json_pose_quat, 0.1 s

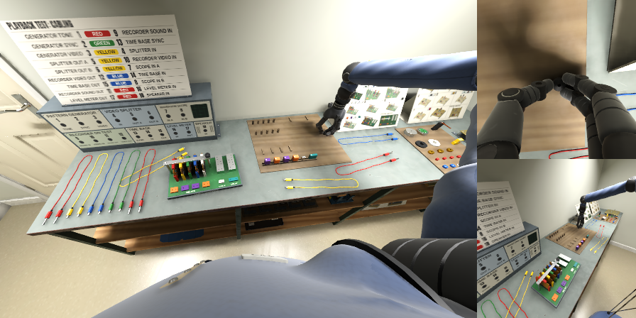R 810 -641 29, -1 0 -100, -17 -99 0, 13, tips 0 -16 176, 15 20 178, -15 18 178. Base. Head -7 52. Camera 131 -18 713, 61 -7 -79, -12 -99 -1
{"arm": {"position": [0.810, -0.641, 0.029], "rotation": [0.002, 0.997, -0.083, -0.003], "gripper": 0.013, "thumb": [0.000, -0.016, 0.176], "index": [0.015, 0.020, 0.178], "middle": [-0.015, 0.018, 0.178]}, "base": [0.000, 0.000, 0.000], "head": [-0.122, 0.903]}

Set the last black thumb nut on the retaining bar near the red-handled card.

{"arm": {"position": [0.807, -0.629, 0.049], "rotation": [0.000, 0.997, -0.083, -0.003], "gripper": 0.000, "thumb": [0.000, -0.005, 0.171], "index": [0.015, 0.008, 0.174], "middle": [-0.015, 0.009, 0.174]}}
